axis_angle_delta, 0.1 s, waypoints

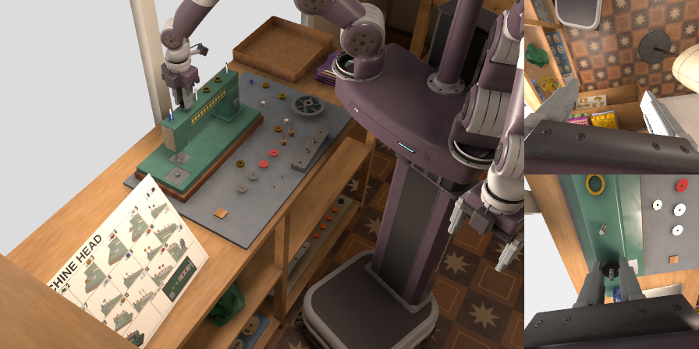R 402 -521 249, 0 -1 -100, -34 94 -1, 25. L 294 359 432, 0 0 -100, 0 100 0, 94. Base. Camera 946 574 1230, -41 -54 -73, -79 61 -1

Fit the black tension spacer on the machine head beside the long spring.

right position: 0.0 0.0 -1.1; rotation: -0.60 -0.32 -0.74 0.8; gripper: 0.0
left position: 0.0 0.0 0.0; rotation: -0.51 -0.86 0.01 0.1
base: 0.0 0.0 0.0
